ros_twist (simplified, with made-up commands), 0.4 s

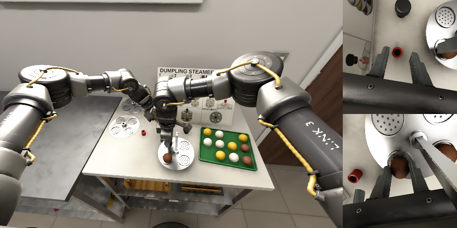R 488 57 52, 1 -1 -100, -100 -1 -1, 32. L 594 83 63, -7 -57 -82, -99 12 1, 38. Base. Camera 132 8 584, 71 7 -70, 9 -100 0

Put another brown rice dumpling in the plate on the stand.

right_twist: {linear: {x: 0.001, y: 0.001, z: 0.000}, angular: {x: 0.00, y: 0.00, z: 0.00}}
right_gripper: {position: 0.053}
left_twist: {linear: {x: 0.000, y: 0.000, z: 0.000}, angular: {x: 0.00, y: 0.00, z: 0.00}}
left_gripper: {position: 0.038}
cmd_vel: {linear: {x: 0.000, y: 0.000}, angular: {z: 0.000}}
